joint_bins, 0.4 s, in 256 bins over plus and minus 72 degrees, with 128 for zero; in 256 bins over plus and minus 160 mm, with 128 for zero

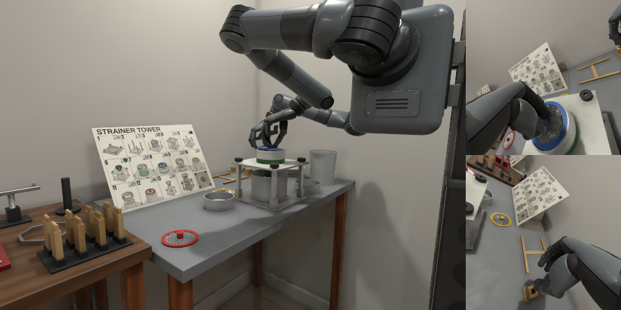R joints 29 46 -10 89 67 -77 -27, 636 -319 158, -1 -1 -100, 73 69 -2, 24, tips 17 27 124, 25 67 125, 6 66 124, -13 40 67. L joints 102 24 -98 122 63 -101 147, 435 -73 206, 13 7 -99, -89 -43 -15, 6, tips 17 -34 124, 24 -54 125, 6 -58 125, -14 -43 56. Torso joints 673. Base. Camera -35 775 312, 60 -79 -15, -80 -61 0

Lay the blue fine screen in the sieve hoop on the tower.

128 128 128 128 128 128 128 63 128 128 128 128 128 128 128 128 128 128 128 128 123 134 131 127 130 137 121 0 128 128 128 128 128 128 128 128 128 128 128 128 128 128 128 128
